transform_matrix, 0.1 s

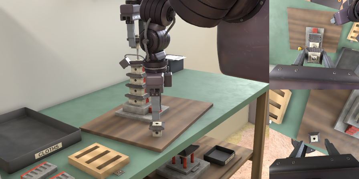R 357 77 909, 0 0 -100, 67 -74 -1, 67. L 527 -6 1084, 0 0 -100, -27 96 0, 51. Base. Camera -252 654 1249, 74 -60 -31, -64 -76 -5
right matrix: 0.742 0.670 -0.004 0.357 0.670 -0.742 0.003 0.077 -0.001 -0.005 -1.000 0.909; gripper: 0.067
left matrix: -0.962 -0.273 0.000 0.527 -0.273 0.962 -0.004 -0.006 0.001 -0.003 -1.000 1.084; gripper: 0.051
base: 0.000 0.000 0.000

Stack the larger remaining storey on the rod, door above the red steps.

right matrix: 0.742 0.670 -0.005 0.357 0.670 -0.742 0.002 0.077 -0.002 -0.005 -1.000 0.909
left matrix: -0.962 -0.275 0.001 0.527 -0.275 0.962 -0.003 -0.005 0.000 -0.003 -1.000 1.057; gripper: 0.046
